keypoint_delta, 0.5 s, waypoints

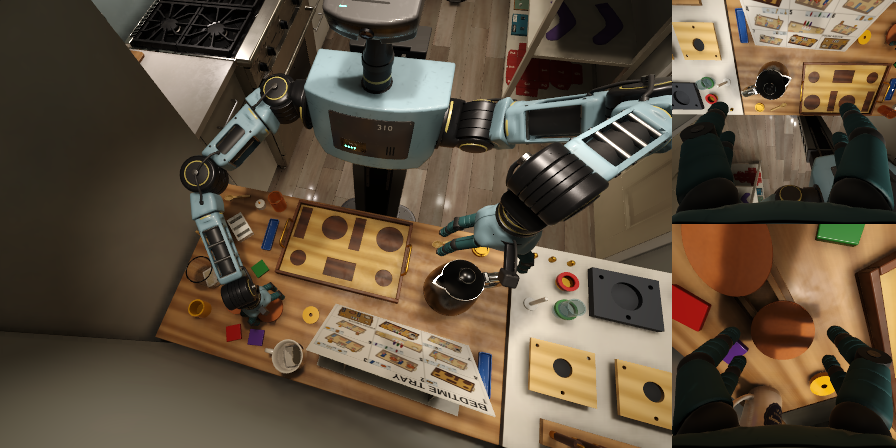R -308 970 146, 0 100 1, 69 -1 72, 90, tips 19 -53 131, 19 53 132, -19 53 132, -19 -53 132. L 207 530 170, 0 100 0, -97 0 26, 112, tips 19 66 131, 19 -66 131, -19 -66 131, -19 66 131. Base. Camera 1035, -8 92 39, 100 9 0

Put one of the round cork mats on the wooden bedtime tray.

R499527499495500498506501500t500500500i500500500m500500500r500500500 L500500500500500501500500501 B500500500
